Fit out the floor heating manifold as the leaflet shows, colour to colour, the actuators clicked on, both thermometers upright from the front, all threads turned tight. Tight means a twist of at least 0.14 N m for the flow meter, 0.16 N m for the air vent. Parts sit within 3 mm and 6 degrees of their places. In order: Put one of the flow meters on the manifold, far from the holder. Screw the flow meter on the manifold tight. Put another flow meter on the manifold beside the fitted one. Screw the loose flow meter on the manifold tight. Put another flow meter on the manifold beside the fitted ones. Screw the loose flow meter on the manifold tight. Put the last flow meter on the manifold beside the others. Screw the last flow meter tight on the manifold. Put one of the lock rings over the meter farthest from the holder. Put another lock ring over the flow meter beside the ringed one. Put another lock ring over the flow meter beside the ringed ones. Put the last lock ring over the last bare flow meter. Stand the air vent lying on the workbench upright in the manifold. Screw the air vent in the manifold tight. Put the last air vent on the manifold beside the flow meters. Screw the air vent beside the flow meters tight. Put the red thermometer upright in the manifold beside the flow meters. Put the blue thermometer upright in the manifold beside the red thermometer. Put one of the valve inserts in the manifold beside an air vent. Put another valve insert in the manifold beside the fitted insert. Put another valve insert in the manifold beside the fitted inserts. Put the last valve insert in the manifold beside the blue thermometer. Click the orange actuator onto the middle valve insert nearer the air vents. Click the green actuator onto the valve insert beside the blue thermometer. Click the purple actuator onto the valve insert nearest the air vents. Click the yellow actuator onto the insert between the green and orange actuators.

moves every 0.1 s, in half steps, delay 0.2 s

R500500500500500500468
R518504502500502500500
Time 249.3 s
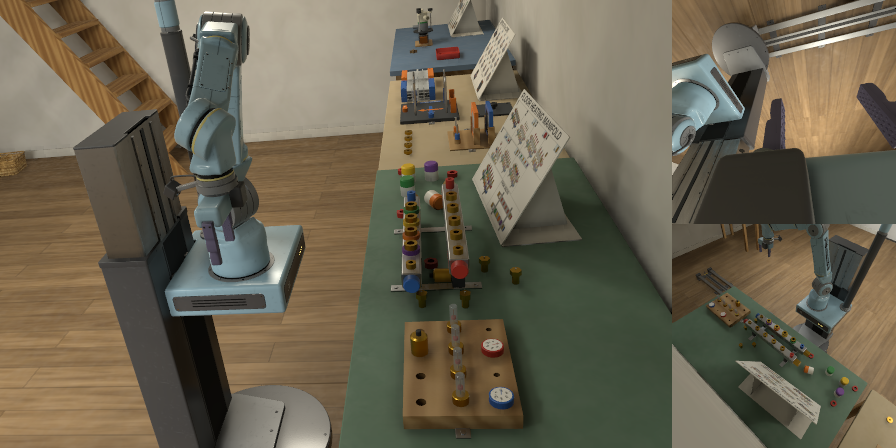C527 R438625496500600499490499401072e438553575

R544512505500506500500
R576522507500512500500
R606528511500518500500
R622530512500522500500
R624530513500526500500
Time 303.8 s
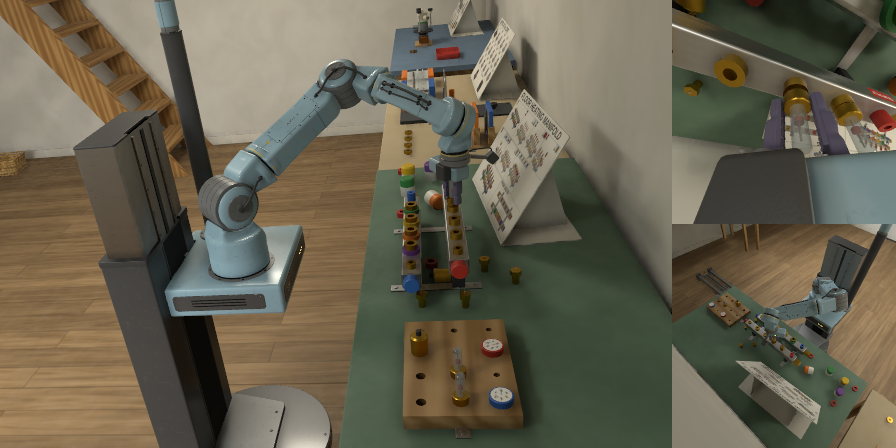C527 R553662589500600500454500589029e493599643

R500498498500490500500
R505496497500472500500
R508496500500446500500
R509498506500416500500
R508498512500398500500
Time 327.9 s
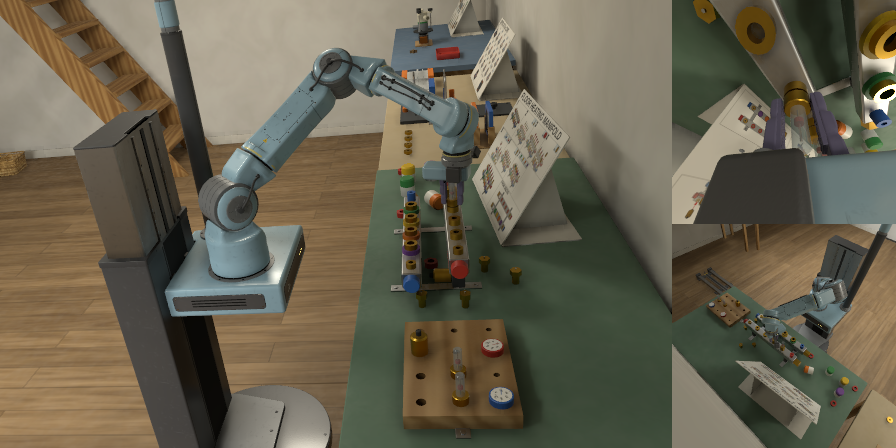C527 R554663590500600500412500548026e491592637

R500502500500538500500
hold
R504502503
R504502503500500500510
hold
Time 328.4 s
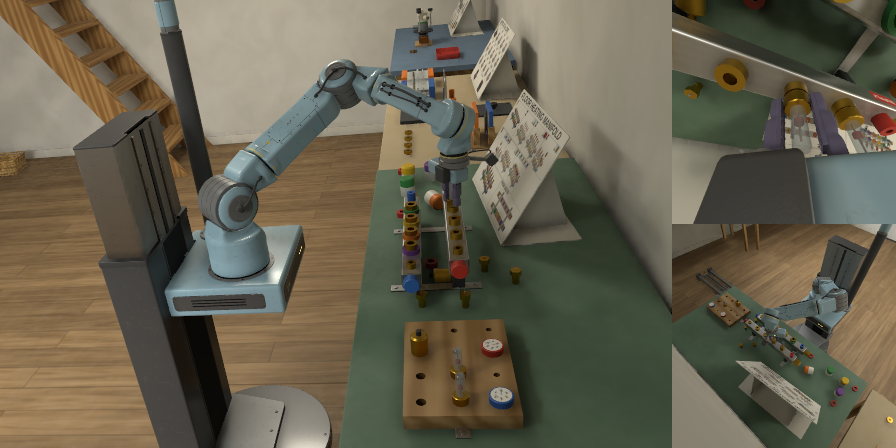C527 R552663588500600500454500589026e493599643

hold
hold
hold
R502500500500488500500
R506500499500470500500
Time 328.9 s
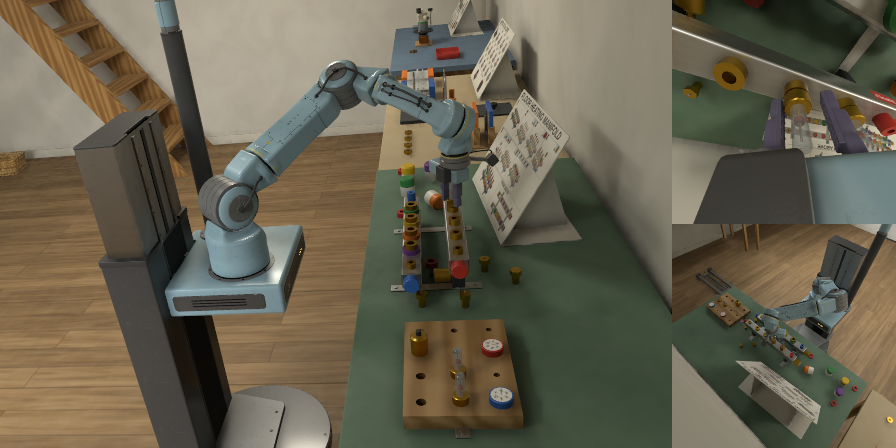C527 R553663589500600500454500589036e494599643

R510498502502442500500
R511498506502414500500
R508500510500400498500
R505500513500394498500
R503498515500392500500e486464471
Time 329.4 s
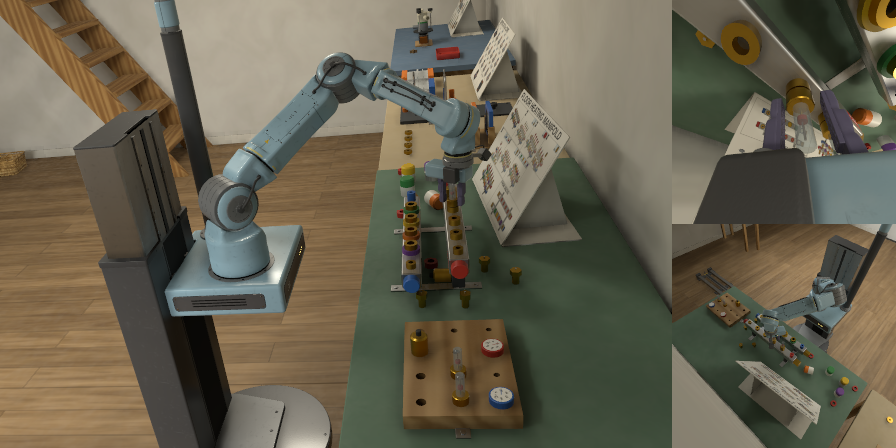C527 R555663589500600500416500554036e492594638

R501498515500396500500e487470473
R496500518500394500500
R493500515500396500500
R491500513500394500500
R490500510500392500500
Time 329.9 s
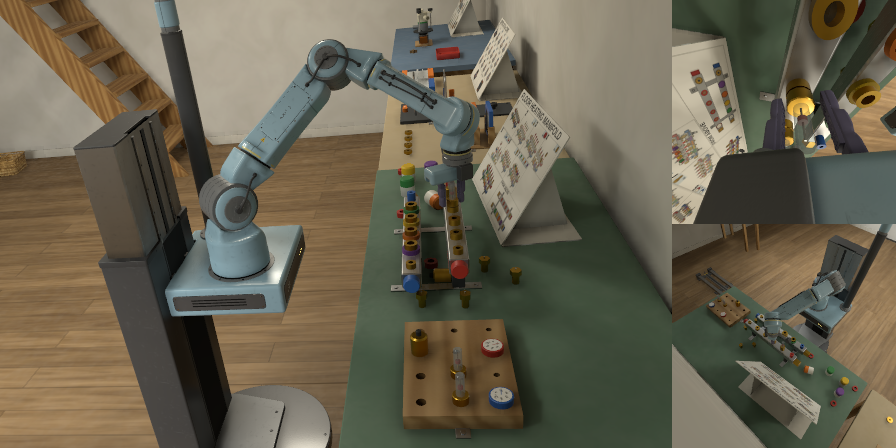C527 R555663594500600500410500457036e488584629

R486498507500394500500e484472466
R484498507502394500500e484476468
R485500505502394500500
R484500499500396500500
R485500495500394500500
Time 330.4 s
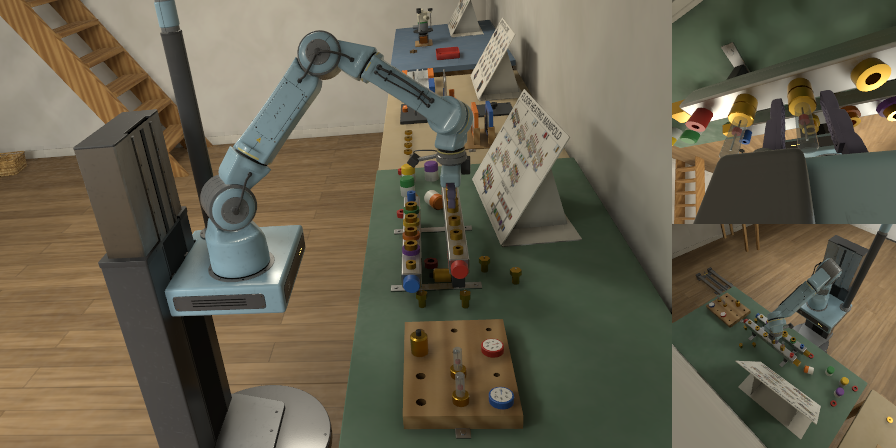C527 R552663596500600500491500400036e484575619

R485500493500394500500
R488500489502394498500
R490498490502394498500e491486462
R493500486500396500500e495492466
R495500487500392500500e495494462
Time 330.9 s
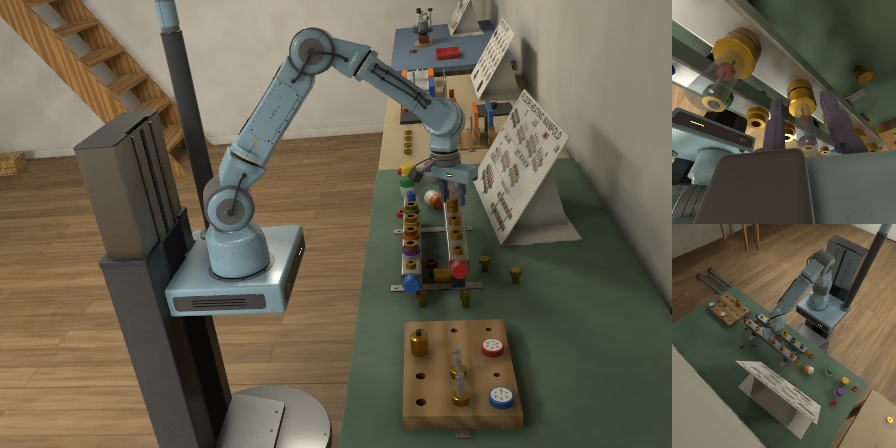C527 R548663594500600500580500439036e480570607

R497500483502392498500e498496461
R501500484502394498500
R504500489500420500500
R507500495500454500464
R504500501502480500500
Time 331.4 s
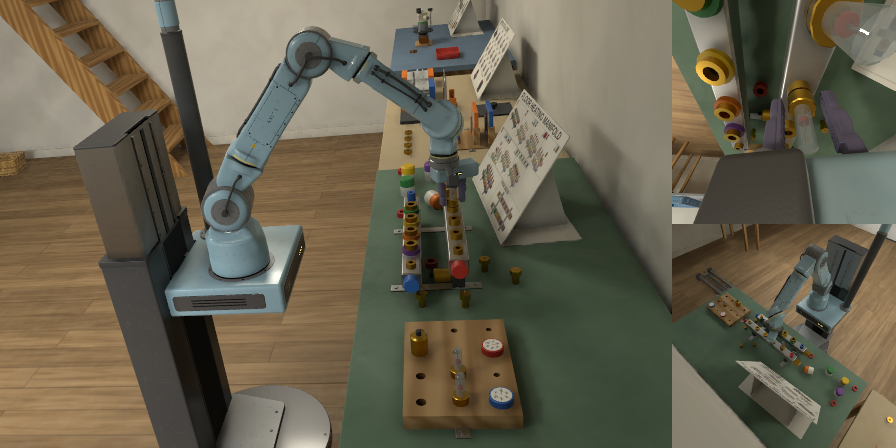C527 R547663590500600500594500534036e479568597

R502500500
hold
hold
R498500502500532500500
R496502507498578500500
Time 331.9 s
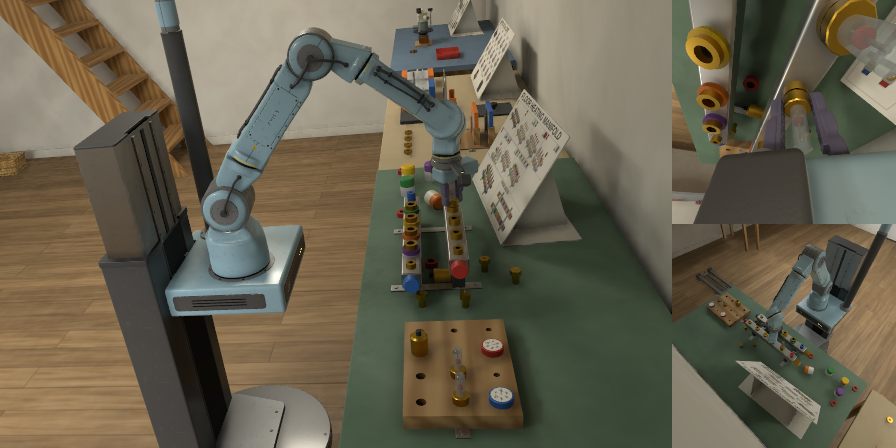C527 R548663590500600500588500548026e480569595

R498502512498606502500
R500502512500612502500
R502502511498614502500e505508546
R504502511498614502500e506510550
R506502509500612502500e509512545
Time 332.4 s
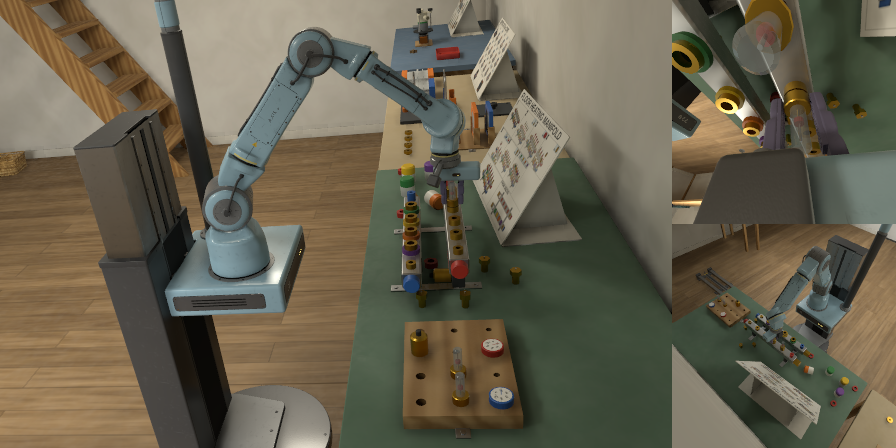C527 R548663593501600500595499469026e480569601

R507502507500614502500e511516545
R509502506500614502500
R509502504500614502500
R508502500500612502500
R509502498500614502500
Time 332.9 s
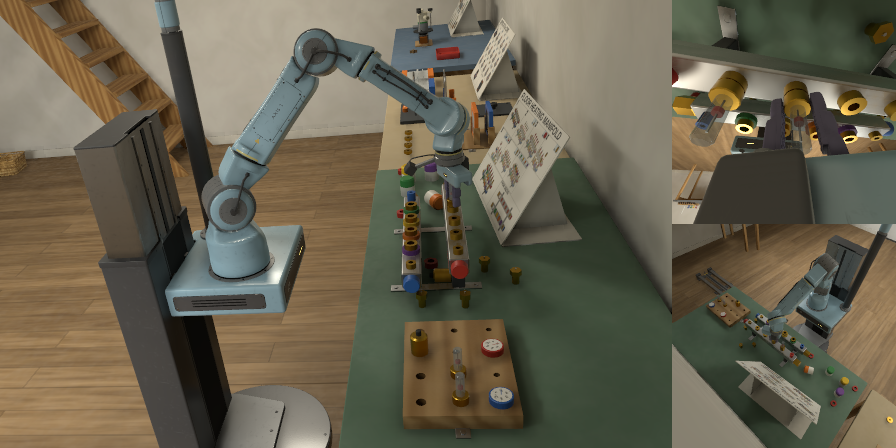C527 R551663595501600500519500402026e482573614

R507502495500616502500e517530546
R507502495502614502500
R506502493502616502500
R504502493502612502500e518538542
R502502490500614502500
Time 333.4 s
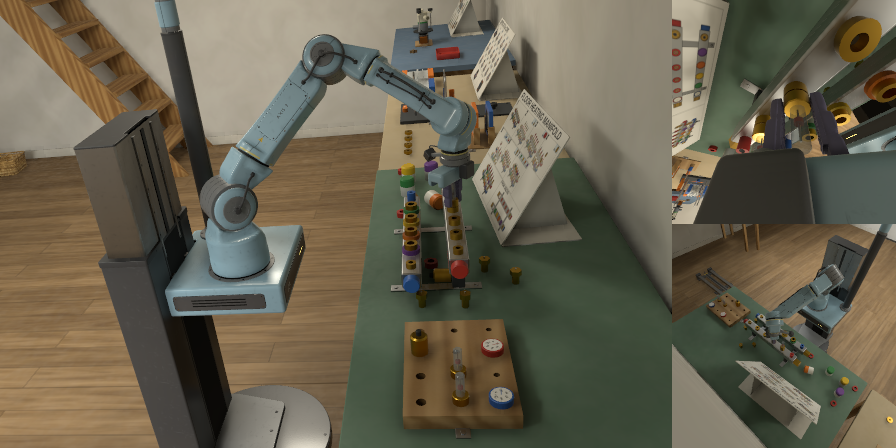C527 R554663593501600500422501438026e486579625

R500502490500616502500
R498502491500612502500
R496502491500612500500
R493502493500616500500e516548542
R489502492500616500500e518554542
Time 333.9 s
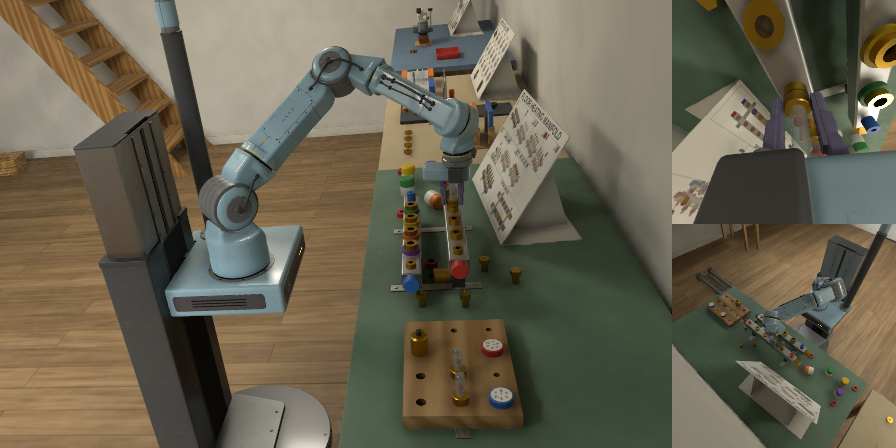C527 R554663590500600500407500538027e490589635

R491502494500586500500
R494502499500540500500
hold
hold
R500502500500502500510
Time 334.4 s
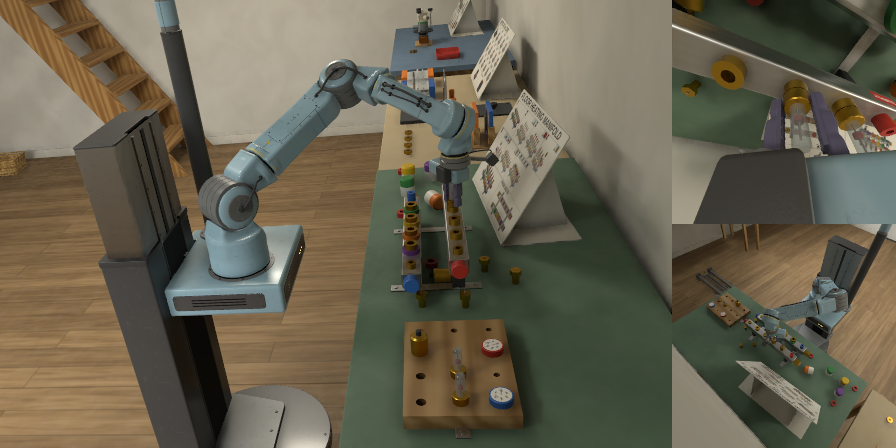C527 R553663589500600500454501589026e493599643

hold
hold
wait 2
R500500498
R501496494
R501486496
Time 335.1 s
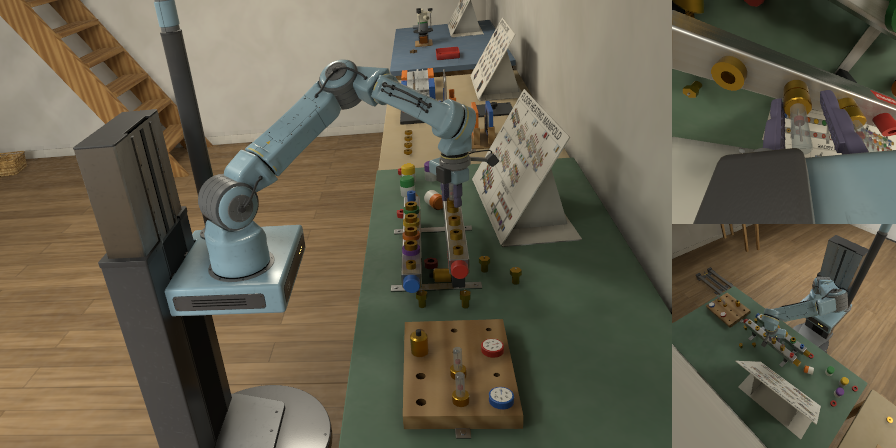C527 R553664589500600500454501589036e494599643

R500472498
R502460500
R502454500
R500448500
R499446496
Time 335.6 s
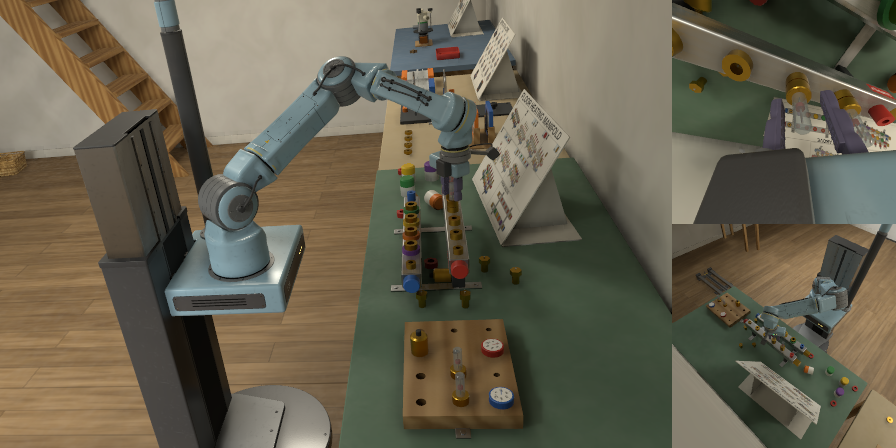C527 R553658588500600500454501589036e492596642

R497444475502492500500
R494448450502484500503
R488460418500476500500
R484476397500468500500e511474427
R483488380500462500500
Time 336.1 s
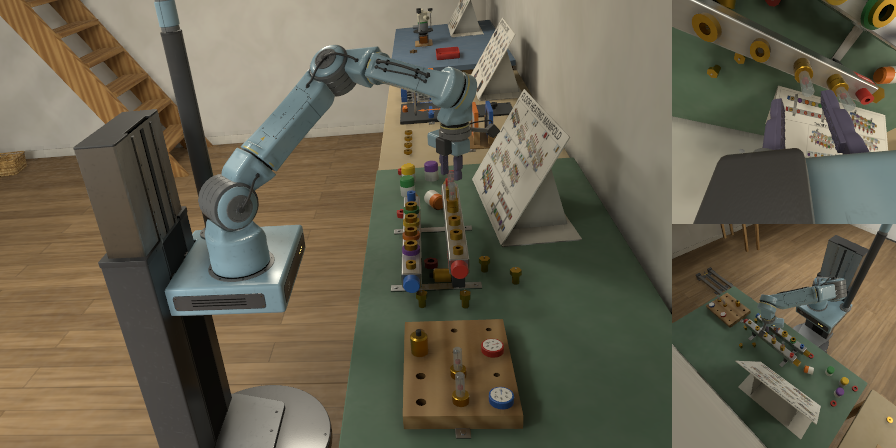C527 R552643582500600500449500586039e490587634

R483496380500460500500
R483502382500458500500
R483506384500454500500
R483512384500452500500
R483514384500450498500
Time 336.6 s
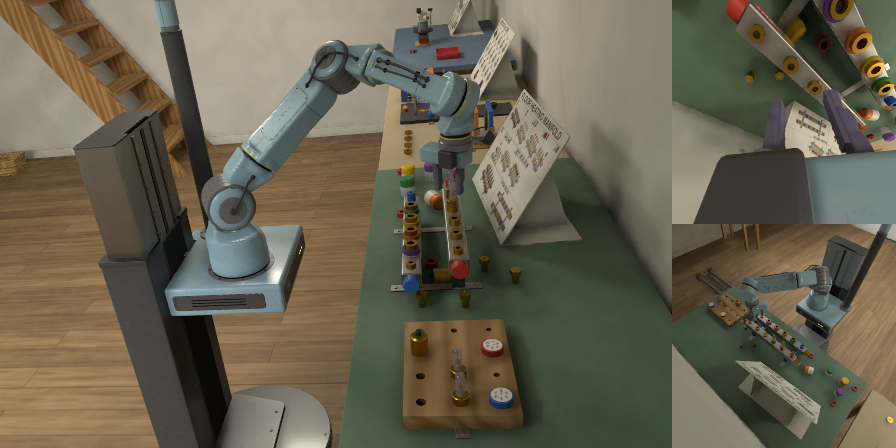C527 R547640551500600500422500563039e493582610

R483518384500450498500e508516408
R483520384500452500500
R484524387498452500500
R483526384498452498500
R482530386500454498500
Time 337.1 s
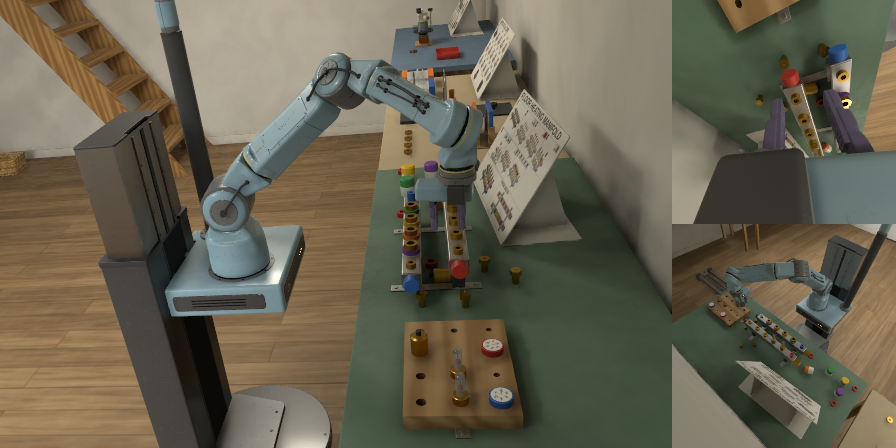C527 R542644519500600500402500520039e495584584

R484538389500456500500
R483544391500460500500
R484550395500464498500
R488560410500472498500
R491564433498478500500
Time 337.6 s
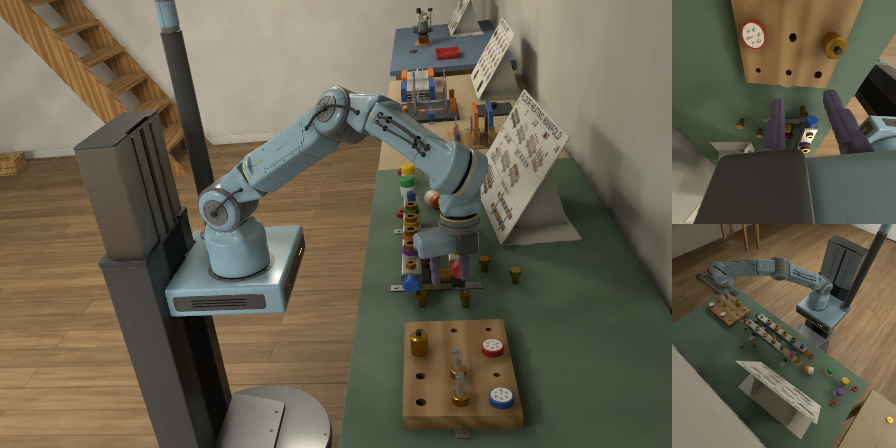C527 R538653488500600500403500477039e493596555

R495558462498486500500
R500542490
R502524502
hold
hold
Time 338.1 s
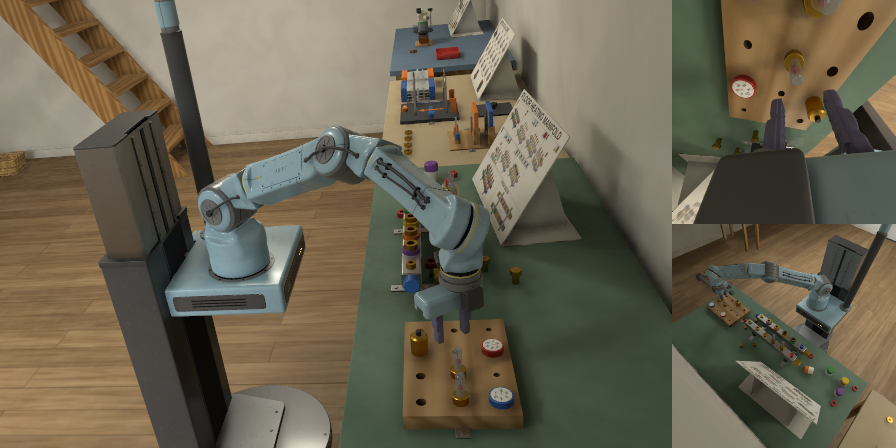C527 R535668472500600500408500460039e492608540

hold
hold
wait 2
R504506493
R505510485
R505514485
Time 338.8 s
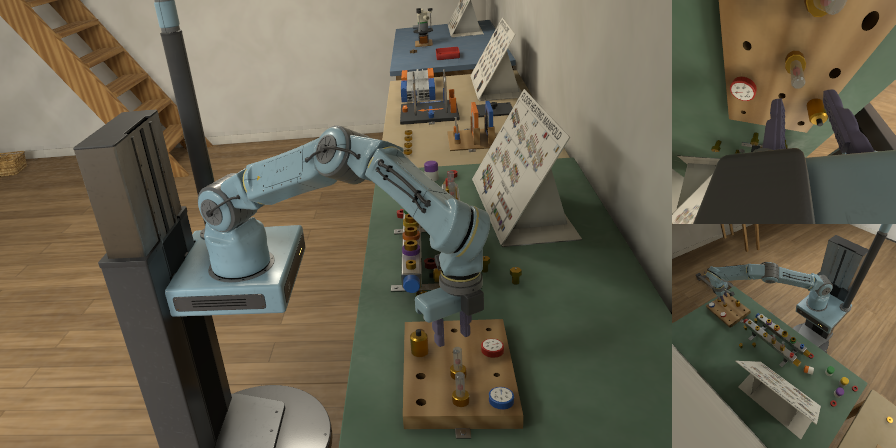C527 R535669472500600500408500460039e492608541

R504514491
R501526496
R500540500
R500548502e511516504
R500548500e512520502
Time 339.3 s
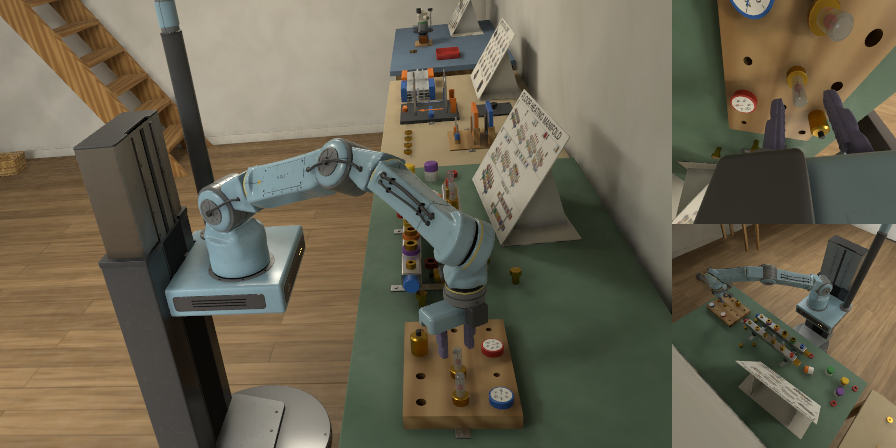C527 R536674469500600500408500460039e493614537

R498544500e508518500
R498536500e506514499
R498518500
R496506497500500500461
hold
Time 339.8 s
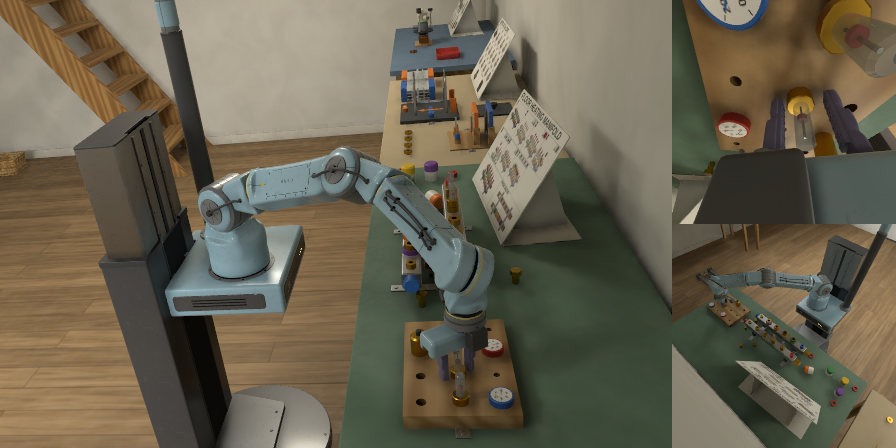C527 R536686470500600500408500460039e495618538

hold
hold
hold
hold
hold
